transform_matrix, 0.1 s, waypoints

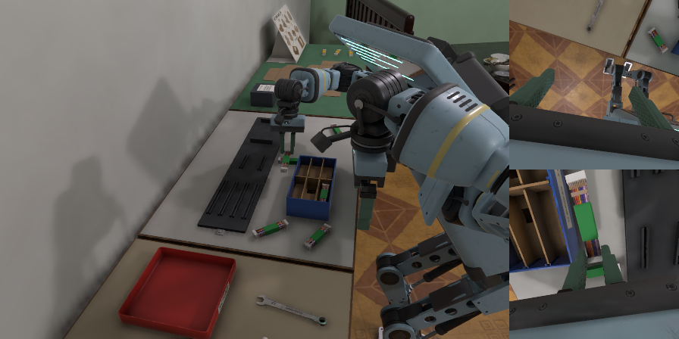R 509 -198 98, 0 16 -99, 100 0 -1, 22. L 314 357 330, 0 0 -100, 0 -100 0, 110. Base. Camera 392 938 781, 17 -82 -55, -98 -18 -4
right matrix: 0.004 1.000 -0.005 0.509 0.987 -0.003 0.160 -0.198 0.160 -0.005 -0.987 0.098; gripper: 0.022
left matrix: 1.000 0.001 0.000 0.314 0.001 -1.000 0.000 0.357 0.000 0.000 -1.000 0.330; gripper: 0.110
base: 0.000 0.000 0.000

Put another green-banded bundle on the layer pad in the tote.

right matrix: 0.068 0.998 -0.003 0.429 0.998 -0.067 0.018 -0.090 0.018 -0.004 -1.000 0.148; gripper: 0.020
left matrix: 1.000 0.001 0.000 0.314 0.001 -1.000 -0.001 0.357 0.000 0.001 -1.000 0.330
base: 0.000 -0.001 0.000
